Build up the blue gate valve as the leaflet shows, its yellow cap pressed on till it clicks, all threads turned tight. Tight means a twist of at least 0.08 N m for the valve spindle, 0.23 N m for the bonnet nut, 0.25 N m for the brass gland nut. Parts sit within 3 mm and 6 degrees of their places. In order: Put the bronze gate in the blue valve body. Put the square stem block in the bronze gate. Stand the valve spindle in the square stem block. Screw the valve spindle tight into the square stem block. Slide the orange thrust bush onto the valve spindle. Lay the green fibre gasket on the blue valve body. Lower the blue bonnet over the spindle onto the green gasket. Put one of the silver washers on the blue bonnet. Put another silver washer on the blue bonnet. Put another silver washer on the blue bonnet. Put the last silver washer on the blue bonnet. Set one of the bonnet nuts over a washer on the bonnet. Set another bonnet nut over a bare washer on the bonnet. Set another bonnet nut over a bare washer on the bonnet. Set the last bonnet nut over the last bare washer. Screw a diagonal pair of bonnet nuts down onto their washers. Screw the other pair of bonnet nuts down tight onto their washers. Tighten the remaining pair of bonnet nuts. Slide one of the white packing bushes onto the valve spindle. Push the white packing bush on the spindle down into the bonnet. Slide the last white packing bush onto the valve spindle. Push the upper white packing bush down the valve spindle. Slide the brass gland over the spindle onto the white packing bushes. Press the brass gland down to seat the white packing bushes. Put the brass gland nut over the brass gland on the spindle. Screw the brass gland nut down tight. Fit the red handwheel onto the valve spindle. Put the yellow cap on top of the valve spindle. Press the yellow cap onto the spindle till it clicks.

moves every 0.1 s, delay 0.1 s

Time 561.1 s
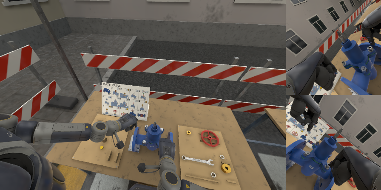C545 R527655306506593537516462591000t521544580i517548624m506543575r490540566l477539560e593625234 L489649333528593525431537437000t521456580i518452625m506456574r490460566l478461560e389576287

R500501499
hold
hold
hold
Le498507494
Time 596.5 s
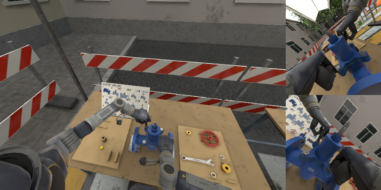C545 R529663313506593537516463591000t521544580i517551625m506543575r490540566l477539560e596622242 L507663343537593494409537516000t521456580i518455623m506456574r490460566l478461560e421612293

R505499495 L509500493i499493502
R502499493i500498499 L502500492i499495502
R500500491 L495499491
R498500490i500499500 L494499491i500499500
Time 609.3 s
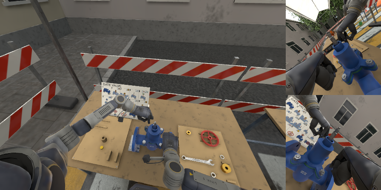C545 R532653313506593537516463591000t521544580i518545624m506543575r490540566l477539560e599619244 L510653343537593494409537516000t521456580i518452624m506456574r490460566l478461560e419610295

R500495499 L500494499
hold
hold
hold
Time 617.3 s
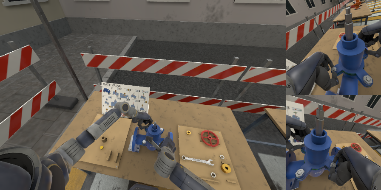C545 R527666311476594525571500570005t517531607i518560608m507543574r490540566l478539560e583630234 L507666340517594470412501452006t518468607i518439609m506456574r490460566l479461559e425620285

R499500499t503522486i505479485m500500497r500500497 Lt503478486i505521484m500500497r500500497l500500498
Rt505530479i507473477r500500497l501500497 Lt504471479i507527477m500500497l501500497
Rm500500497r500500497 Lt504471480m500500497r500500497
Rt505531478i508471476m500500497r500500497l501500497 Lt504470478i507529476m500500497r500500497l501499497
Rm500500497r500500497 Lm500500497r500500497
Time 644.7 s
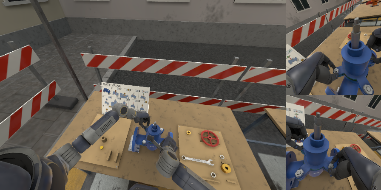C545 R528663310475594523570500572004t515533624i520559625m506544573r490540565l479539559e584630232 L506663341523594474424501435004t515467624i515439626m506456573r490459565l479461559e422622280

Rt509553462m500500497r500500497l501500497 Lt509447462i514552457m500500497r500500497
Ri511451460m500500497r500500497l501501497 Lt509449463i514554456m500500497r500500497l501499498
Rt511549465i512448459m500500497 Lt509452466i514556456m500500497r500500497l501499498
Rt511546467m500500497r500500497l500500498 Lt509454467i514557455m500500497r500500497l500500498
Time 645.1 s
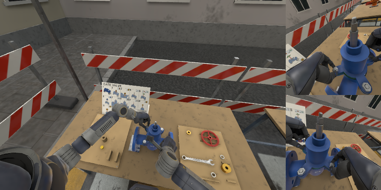C545 R528663310475594523570500572000t513539622i516563625m506544569r490540561l479539555e584630233 L506663341523594475424501435001t515461623i515434626m507456569r490460561l479460556e423622280

Ri513446458m500500497l500500498 Lm500500497l500500498
R504500501501504500500m500500497r500501497l500500498 L503499501499503501500m500500497r500499497l500500498
R504500500501510500500 L504499502499510501500
R504499500500515500500i513446459m500500497l500501499 L505499502500514501500i514557456m500499497l500499498
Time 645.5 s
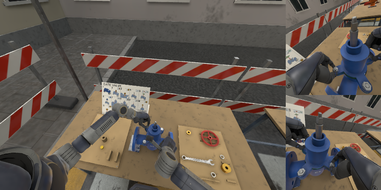C545 R528663310476594525572500569000t513539622i516563624m506544565r490541558l479540553e583630233 L506663341522594473422501438001t515461623i515435625m507456565r491459558l479460553e423622281

R504499500500517500500m500501498r499501499l500501499 L505499501500515501500i514557457r499499498e502487523
R504499500500513499500 L505498500500512501500
L505498499500506501500
R506499499500502500500t516545467r500501499l500501499
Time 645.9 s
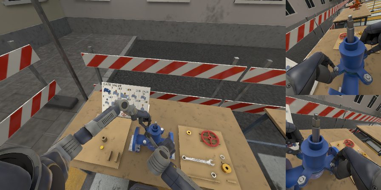C545 R528662310481594529584500554000t510540622i516563624m506545563r490542557l479541552e573634230 L506663341516594470411500454001t517461623i515435625m507455563r490458556l478459551e424617288

L505498499499501500500
hold
hold
R505499499500509499500 L506499499500507500500t505455468r500499500l500499500
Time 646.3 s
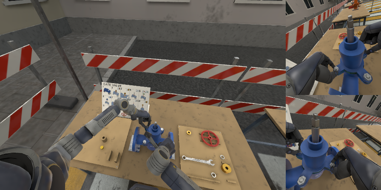C545 R528662310481594529584501554000t510539622i516563624m506545563r490542556l478542551e572634230 L506663341516594470411500454001t517461623i515435625m507455563r490458556l478459551e424617289

R505500499500516499500 L507499499500513500500
R505500499500512500500 L506499495499510501500t511465472i513550462
Rt518545467i513447459r500501499 Lt511473479i511546467
Lt504515509i498491503m500501512r500502510l501503508
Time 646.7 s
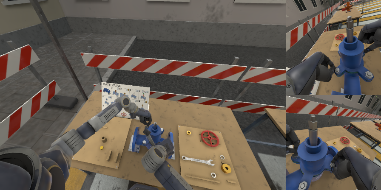C545 R527662310485594531591501542000t509540622i517563624m506545563r490542556l478542551e563635227 L507662341512594469406500465000t511445615i516442623m507455562r490457556l478458551e425615292

Lt504513509
Lt504509506i499496501
L501502496499501500500t505505502i501507498m499500502r500500501l500500501
Lt505504501i502511497m500500499r500500498l500500499
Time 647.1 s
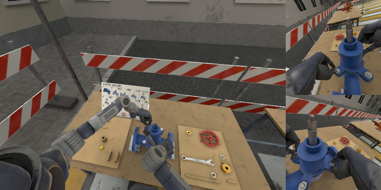C545 R527663310485594531591501542000t510539622i517563624m506545563r490543556l478542551e563635228 L507662342512594469406501465000t511448620i515436625m507456573r490459566l479461559e425614292

Rt518546466i514447460 L501502495t505503501i501510497m500500498l500499498
R505499499500501499500 Lt505502501i501509497m500500498r500500498
Lt505500501i501510497
Lt505499501i502511497r500500499l501500499
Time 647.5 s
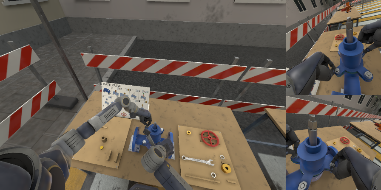C545 R527662310485594531591501542000t511539622i516563624m506545563r490543556l478542551e562635228 L507662342513594468406501465000t511448619i516440624m506456571r490459563l478460557e425614293

R501500498500500500500 L501499498500500500500t505498500i502511496m500500499
Lt505497500i502513496r500500499
Rt518545466 L501500498t505496498i502513495m500500499
R502500499 Lt505500501i501507498
Lt504504502i500503499
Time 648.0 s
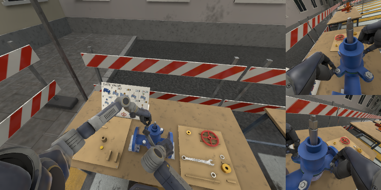C545 R526662310485594531591501542000t511540622i516564624m506545563r490543556l478542551e562635228 L507662342513594469406501465000t511449620i516442624m506456570r490460562l479460556e425614293

L500499497t504507504i499499501m500500504r500500504l500501503
Rt518544468i516445460 L500496497t506487494i503522491m500500502r500500502l500500502
L501493497500502500500t504509504i500499501m500500502r500500502l500500502
L502491497500506500500t504505502i496502499m500500502r500500501l500500501
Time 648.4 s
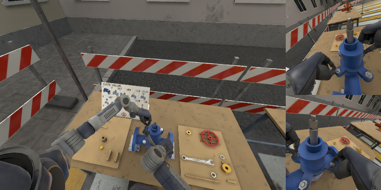C545 R526662310485594531591501543000t512541622i516565624m506545563r490543556l478542551e562635228 L507661342513594469406501465000t511449621i520443625m506456573r490460565l479461558e425614293

L502490498500510501500t503502501i493499500m500500501r500500501l501500500
Rt507540468i513448463 L502489498500515501500t504506503i497497501m500500501r500500501l500500501
Ri513448463 L502492498500513500500t503503502i499501501
Li500502501
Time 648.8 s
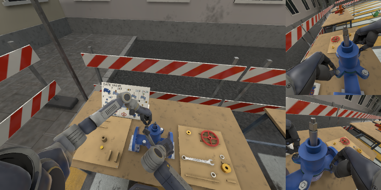C545 R527662310485594532591500542000t517545621i516562623m506545563r490543556l478542551e562635228 L507657341507594467402500480000t512455623i516443625m506456574r490460566l479461559e427611298

Li500505500
R501500499500500500500 Li501506500
Lt503476489i504524489m500500499r500500498l500500499
R501500499 Lt507456472i510542470m500500497r500500497l501500497
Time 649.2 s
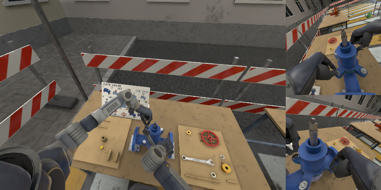C545 R526661310485594532591500542000t517546620i516562624m506545563r490543556l478542551e562635228 L507656341506594467401501485000t514458625i516445626m506456574r490460566l479461560e428610299

Lt509450463i511547460r500500497
Lt512450458i512547456m500500497r500500497l501499497
Rt507539469 Lt514462465i509529466m500500499l500500498
R502499499t505530479i510456474m500500502r500499502l500499501 Lt511477481i505512486m500502499r500500499l500500499
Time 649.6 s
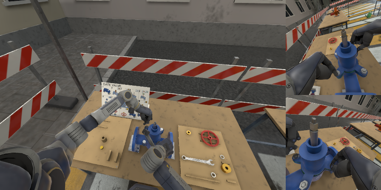C545 R526661310485594532591500543000t517546620i515562624m506545563r490543556l478542551e562635228 L507656341506594467401501484000t509440616i522474611m506454570r490460563l479460557e428610299

R502498499t501506496i504479493m500499505r500499504l501498505 Lt505509503i497478514m500503503r500500502l500500502
R501497499t499484504i500502501m500499509r500497507 Lt502535510i494454522m500502503r500501503l500500502
R499497499t498481503i498509501m500499505r500499505l501499507 Lt499539510i496456521r500500502
R499497498501496500500t498479503i497512501 L500499498t499533508i500462513m500502503r500500502l500500502
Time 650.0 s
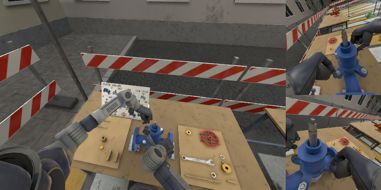C545 R527661310486594532591500542000t516542621i517558624m507544568r490541560l479540555e561635227 L507656341506594467401501484000t511444615i520467613m506453571r490460563l479460557e427610299

R501497499501492498500t499491501i498507501m500500502r500500502 Lt504516503i499484503
R503498500501489497500i500501500r500500502 Li498495500m500502502r500500502
R504498500502487496500t500502500r500500502 Lt503501501
R503498500502488497500m500500502r500500502 Lt501499500i498501500
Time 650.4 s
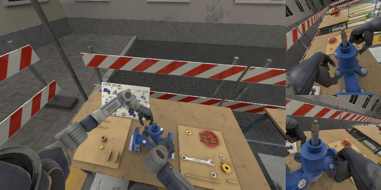C545 R527660310485594531586497551017t515524624i515569625m507543572r490541564l479539559e568634230 L507656341506594467401501484018t513476624i518430626m506456574r490460566l479460559e428610299

R502498499502490498500i500499500 Lt501499500
R501498499501494498500 Lt501499500
R501499499500497499500 Li499501500
Lt501499500
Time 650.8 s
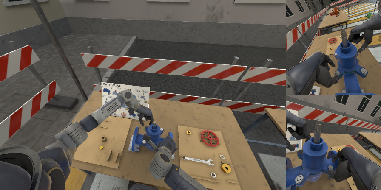C545 R528659310484594531577492563015t515526624i515568625m507543574r490541566l479539559e577632233 L507656341506594467401501484017t514476624i516431626m506456574r490460566l479460559e427610299

hold
Li499500500
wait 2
R499503498501500500500
R498507498
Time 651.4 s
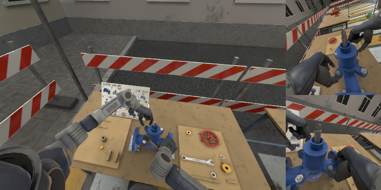C545 R528659311484594531576492564015t515526624i515568625m507543574r490541566l479539559e578632233 L507656341506594467401501484016t515475624i515431626m506456574r490460566l479460559e427610299

R499507499
R500505499
R500503499
hold
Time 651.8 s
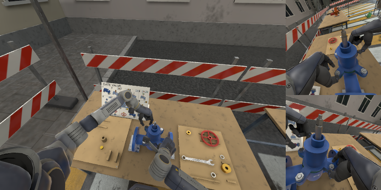C545 R528662310484594532576492564015t515526624i515568625m507543574r490541566l479539559e579631233 L507656341506594467401501484016t515475624i515431626m506456574r490460566l479460559e427610299

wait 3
Rt500504500i500496500
hold
Rt500504500i500495500
Rt500504500i500495500
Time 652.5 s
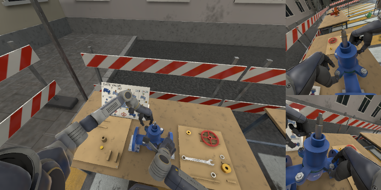C545 R528662310484594531576492564010t515529624i515565625m507543574r490541566l479539559e579631233 L507656341506594467401501484016t515475624i515431626m506456574r490460566l479460559e427610299

Ri500495500
Rt500503500i500495500
Rt500499500i500498500
Rt502521492i504479491m500500499r500500499l500500499
Rt506541478i509461476m500500497r500500497l500500497
Rt509552463i512451460
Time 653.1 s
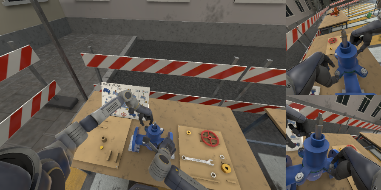C545 R528663310484594531576492564003t515533624i516559625m507543573r490541565l479539559e579631233 L507656341506594467401501484016t515475624i515431626m506456574r490460566l479460559e427610299

Rt509551464i512453461m500500497r500500497
Ri513451461m500500497r500500497l501501498
R502499500501504499500t508547467i513449460m500500497l501501498
R503499500501510499500t508546468m500500497r500500497l501501498
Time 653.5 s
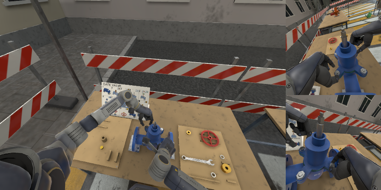C545 R527663310484594531576492564000t515538622i515562624m507543569r490541561l479540555e579631234 L507656341506594467401501484016t515475624i515431626m506456574r490460566l479460559e428610299

R502498500500515500500m500500497l500500498
R502498500500518500500m500500497r500501497l500500498
R503499500501518500500
R503499499501517500500i513447459m500501497l500501498
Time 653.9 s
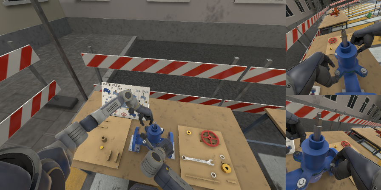C545 R527663310491594534589492546000t511539622i516563625m507544565r491541558l479540553e567635230 L507656341506594467401501484016t515475624i515431626m506456574r490460566l479460559e428610299

R504499498500514499500t513544469r499501498
hold
hold
R505498498
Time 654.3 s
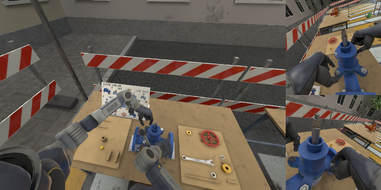C545 R527663310496594535594491533000t510540621i516563625m507545563r490542556l478541551e554635225 L507656341506594467401501484016t515475624i515431626m506456574r490460566l479460559e428610299

hold
Rt516543470r500501500
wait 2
Rt508525488i505467485
Rt499500500i500499500r500499500
Rt500499500i500502500
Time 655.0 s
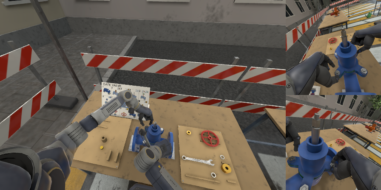C545 R527663310496594535594491533000t510539621i517563625m507545563r490543556l478541551e553635225 L507656341506594467401501484016t515475624i515431626m506456574r490460566l479460559e428610299

Rt500499499i500504500
R503500498500501500500t500499499i500505500
R502500499t500499499
Ri500501500
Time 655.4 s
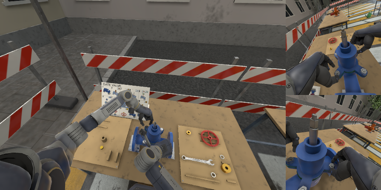C545 R527662310497594535594491532006t510534622i517566625m507545563r490542556l478541551e553635226 L507656341506594467401501484016t515475624i515431626m506456574r490460566l479460559e428610299

Ri500497500
hold
hold
Rt501501499
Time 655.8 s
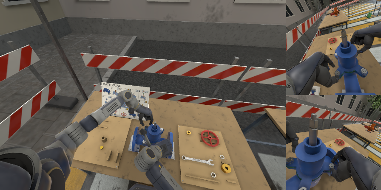C545 R527663310497594535594491532007t509533621i517565625m507545563r490542556l478541551e553635225 L507656341506594467401501484016t515475624i515431626m506456574r490460566l479460559e428610299

hold
Rt501502499
Rt501503499
Rt502504499
Rt502504498
Rt502505498
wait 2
R501497500 L499499500500497500500
R502492500t501505498 L495497500500491500500
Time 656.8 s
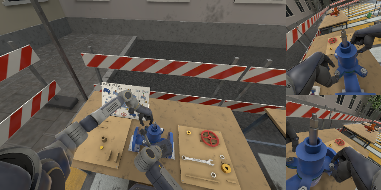C545 R527663310497594535594491532004t511535620i517565625m507545563r490542556l478541551e553635225 L507656341506594467401501484016t515475624i515431626m506456574r490460566l479460559e428610299

R502487499 L490495501501484499500
R500484498t501500501m500500501r500500501l500500501 L486493501501477499500
R502486501500497500500t501490504i499502500m500499505r500500503l500500503 L484492502500472499500
R507491506500490500500t502488505m500500506r500499503l500499503 L483492502500470499500e486515467
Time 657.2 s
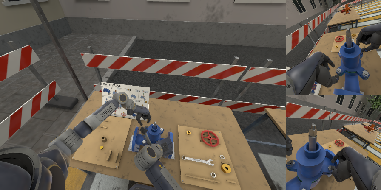C545 R528657310497594535594491532000t512539618i517565625m507545563r490542556l478541551e550635225 L503654342514594470408502462016t515475624i515431626m506456574r490460566l479460559e422614291

R514494513501483500500t502490504i499502500m499500506r500499507l501498505 L484492501501470499500e490515466
R519494518501476500500t502495502m499500506l500499503e552497511 L486492499501470500500
R522493521500472500500i499501500m500500502l500500503e557491509 L489492496500470500500
R524492522499470500500m500500502r500500502l500500502e556486506 L492492492501470499500
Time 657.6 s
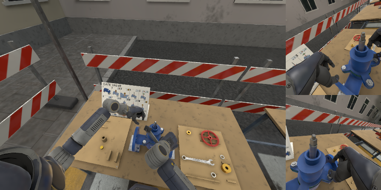C545 R533654316489593534584491554014t514527624i516567625m506544571r490540563l478540557e565635228 L496651343528594481435504424016t515475624i515431626m506456574r490460566l479460559e418622275

R521491522500469501500m500500502r500500502e552484504 L495492488501470500500
R519491521501469501500 L498492484501470500500
R516491518501471500500m500500502l501500501 L500493482501472500500e546518457
R511492514501476500500 L502494482500476501500e531509470
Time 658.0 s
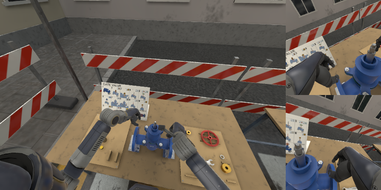C545 R541651326475594524550491586014t514526624i515568625m506543573r490540566l478540558e588628231 L494647340535594497476506403016t515475624i515431626m506456574r490460566l479460559e429632256

R507494512500479501500 L504495483500479501500e504501488
R504495512500477500500l500499501 L505496479500478501500e491498499
R500493511500472500500 L507495472500474501500
R497492509500470501500 L511493468501470500500
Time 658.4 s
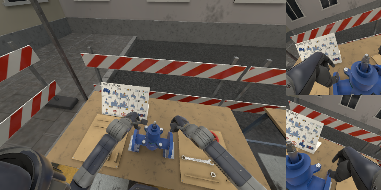C545 R544648332468594514516491598014t514526624i515568625m506543574r490540566l479539559e604616237 L495645332533594510512507401016t515475624i515431626m506456574r490460566l479460559e434633248

R495491508500470501500 L514493467501469500500
R491491506500469500500 L513502469500471501500
R486491504500469500500 L511519472500475501500
R482491502500470501500 L507529479500482501500
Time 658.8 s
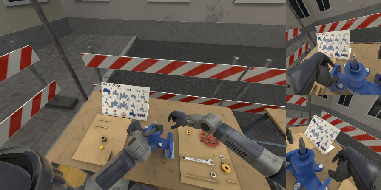C545 R542645335466594497469492595014t514526624i515568625m506543574r490540566l479539560e618595251 L500643320525593526554509416016t515475624i515431626m506456574r490460566l479460559e443635247

R480492501500469501500 L502530490
R480501500500470500500 L499523497499498500500
R482516500500473500500 L498513499
R488527499500481501500 L499506498
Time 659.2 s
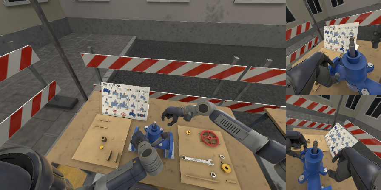C545 R535643336470594482430492571014t514526624i515568625m506543574r490540566l479539560e613592264 L502654315520593530567509427016t515475624i515431626m506456574r490460566l479460559e443635248

R494529499501491501500
R498523499501497500500e492509502
R500513498
R500505499
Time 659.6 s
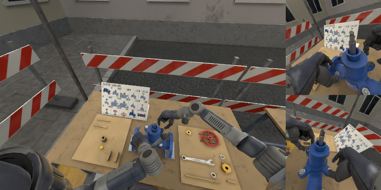C545 R532654336473594477418491557014t514526624i515568625m506543574r490540566l479539560e607599269 L502656314520594529567509426016t515475624i515431626m506456574r490460566l479460559e442635248

hold
hold
hold
hold
hold
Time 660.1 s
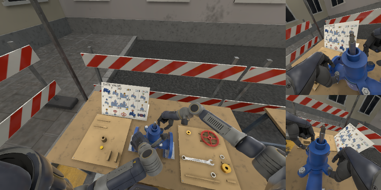C545 R532656336473594477418491557014t514526624i515568625m506543574r490540566l479539560e606599269 L502656314520594529567509426016t515475624i515431626m506456574r490460566l479460559e442635248

hold
hold
R498499498
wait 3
Re496506498
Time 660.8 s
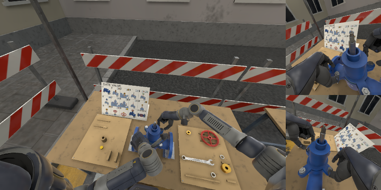C545 R532656335474594477418491557014t514526624i515568625m506543574r490540566l479539560e606599269 L502656314520594529567509426016t515475624i515431626m506456574r490460566l479460559e442635248

Re491517494
Re486523492
Re484524492
Re482523492
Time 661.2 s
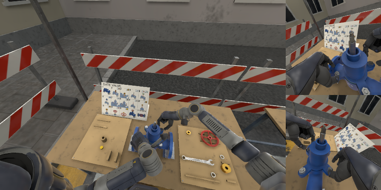C545 R532656335473594477418491557014t514526624i515568625m506543574r490540566l479539560e603605266 L502656314520594529567509426016t515475624i515431626m506456574r490460566l479460559e442635248

Re480522493
Re479520494
Re478519495
Re479516496
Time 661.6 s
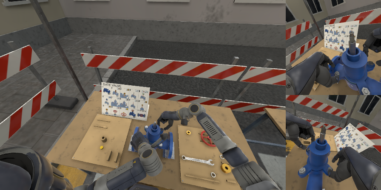C545 R532656335473594477419491557014t514526624i515568625m506543574r490540566l479539560e595615262 L502656314520594529567509426016t515475624i515431626m506456574r490460566l479460559e442635248

hold
hold
hold
R500506500 L500505500
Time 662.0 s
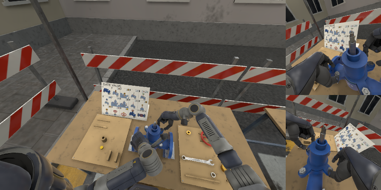C545 R532656335474594477418491557014t514526624i515568625m506543574r490540566l479539560e589620261 L502656314520594529567509426016t515475624i515431626m506456574r490460566l479460559e442635248

R500513500 L499511500500499500500
R500513499 L499512499
R500510499 L500510499
R500508499 L500508499
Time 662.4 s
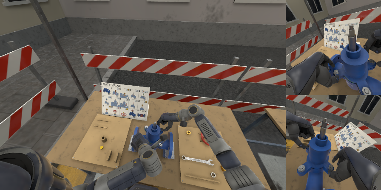C545 R532661336473594477418491557014t514526624i515568625m506543574r490540566l479539560e588620261 L502660315520594529568509427016t515475624i515431626m506456574r490460566l479460559e441635249

R499505499 L499506499
R499502499
hold
hold
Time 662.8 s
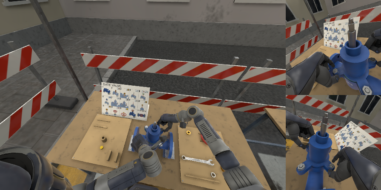C545 R532663336474594477418491557014t514526624i515568625m506543574r490540566l479539560e588621261 L502663315519594529568509427016t515475624i515431626m506456574r490460566l479460559e440635249

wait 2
Rt501503500i500496500 L500500499t500497501i500505500e499500504
Le499500504
Rt500503500i500496500 Lt500496500i500506500
R500499499500502500500t500503500i500496500 L499500499500501500500t500494500i500506500
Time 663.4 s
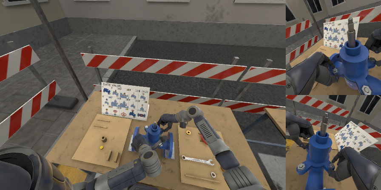C545 R532663336474594477418491557010t515529624i515565625m506543574r490540566l479539560e588621260 L502663315520594529568509427012t515473625i515435626m506456574r490460566l479460559e440635251

R500500499500508500500i500496500 L499500499500507500500i501506500
R500500498500514500500t500503500i501496500 L499500499500512500500t500495500i501506500
R500500498500517499500i501495500 L498500500500514500500t500494500i500501500
R500500498500518500500t500503501i500501500 L499500500500515500500t500489497i502513496r500500499e474491515
